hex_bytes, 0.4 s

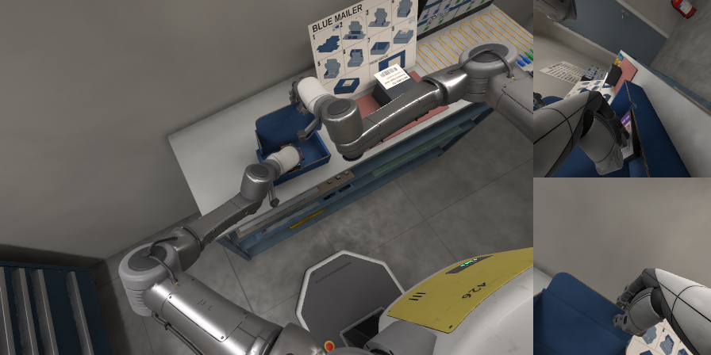R 43 676 493, -15 92 35, -37 -38 85, 3, tips 17 39 134, 25 59 136, 7 58 136, -11 59 132. L 10 853 398, -8 87 48, -86 19 -48, 0, tips 22 -48 87, 19 -52 134, 7 -47 81, -11 -43 71. Base. Camera 1786, -6 93 36, 100 7 0

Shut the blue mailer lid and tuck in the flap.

7FC72E7C84B88007FFFFF82C9A87267D07257847F579B7BB7FF7B67E2800800800800800800FFF800800800800800800800800800800800800800800800
